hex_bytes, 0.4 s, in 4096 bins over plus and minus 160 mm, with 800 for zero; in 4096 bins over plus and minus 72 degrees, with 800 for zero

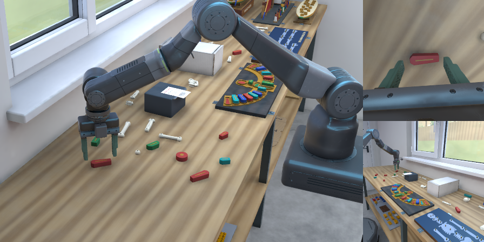R -213 792 1282, 0 100 -1, 95 0 31, 74. Base. Camera 833, 2 47 88, 100 -3 0

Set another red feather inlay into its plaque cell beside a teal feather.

815811801800800800543800800800
